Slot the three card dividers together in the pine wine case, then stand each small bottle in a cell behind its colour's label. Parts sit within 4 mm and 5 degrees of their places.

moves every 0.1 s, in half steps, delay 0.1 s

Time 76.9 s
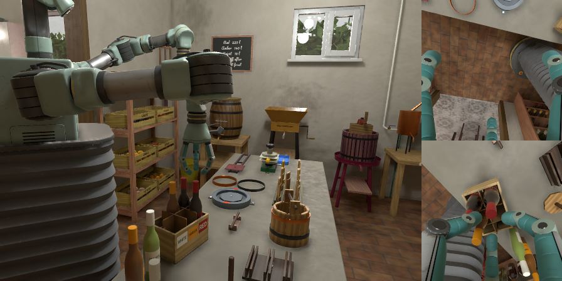C512 R489569463500600500508500400033t500476647i521512646m479512647e497499393 L470515569500600500541500409142t500582647i571459647m429459647e401471576

hold
hold
B499500499
B491500489
B476501472
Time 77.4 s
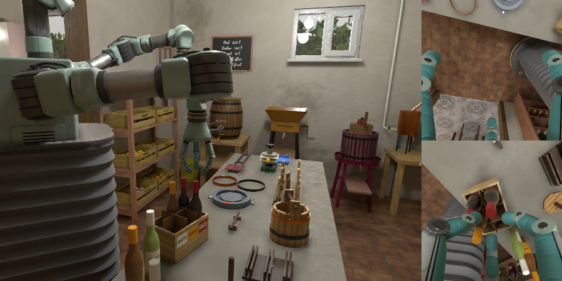C512 R489569463500600500508500400033t500476647i521512646m479512647e497498393 L470515569500600500541500409142t500582647i571459647m429459647e401471576

B462503455
B454504446
B453503445
B459502452
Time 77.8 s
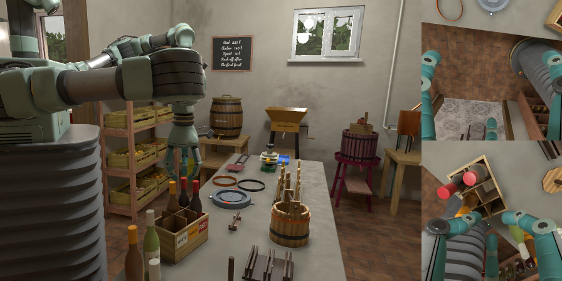C512 R477569444499600500496500400033t500476647i521512646m479512647e476498374 L470515553500600500530500404142t500582647i571459647m429459647e401470568

B472502468
R514506508 B489501487
hold
hold
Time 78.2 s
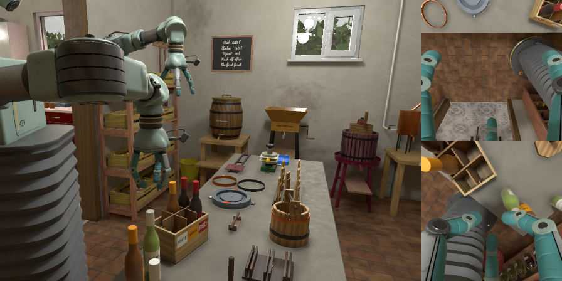C512 R462568429500600500486500401033t500476647i521512646m479512647e456498361 L466514537500600500520500402142t500582647i571459647m429459647e403471559

hold
hold
hold
hold
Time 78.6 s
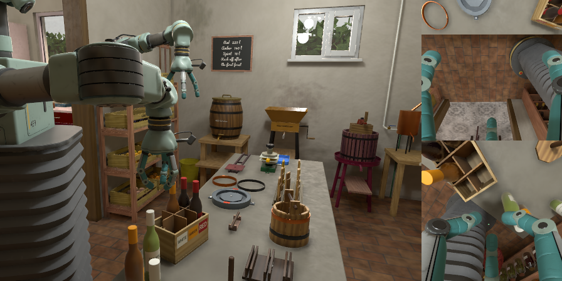C512 R465569431499600500486500401033t500476647i521512646m479512647e457498361 L470516539499600500520500402142t500582647i571459647m429459647e403471561

hold
hold
hold
hold
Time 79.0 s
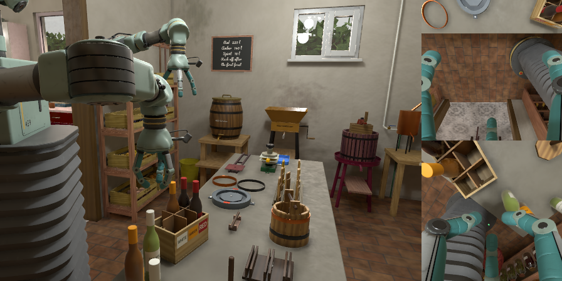C512 R464569430500600500486500401033t500476647i521512646m479512647e456498361 L468515538500600500520500402142t500582647i571459647m429459647e402471560

hold
hold
R495498494
R495502482500498500500t500496500i503502500m497502500
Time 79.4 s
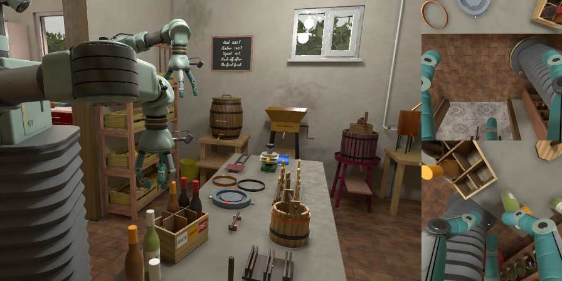C512 R464569430499600500486500401033t500476647i521512646m479512647e457498361 L468515538500600500520500402142t500582647i571459647m429459647e402471560

R494506463500496500500
R492512437500492500500
R487516417500490500500
R487520419501490498500
